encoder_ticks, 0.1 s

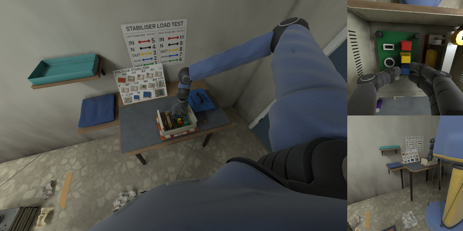R joints 96 45 -122 118 -59 -12 72, 643 -225 862, 8 6 -99, 3 100 7, 19, tips 0 -22 176, 15 20 178, -15 19 177. Torso joints 782. Base. Head -17 53. Camera 129 -29 1589, 58 -17 -80, -29 -96 0
3143,2555,664,3395,1379,1911,2863,19,0,-22,176,15,20,178,-15,19,177,782,0,0,2048,1853,2648

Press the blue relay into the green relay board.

3170,2558,664,3409,1367,1929,2875,23,0,-24,176,15,21,177,-15,22,177,781,0,0,2048,1852,2648
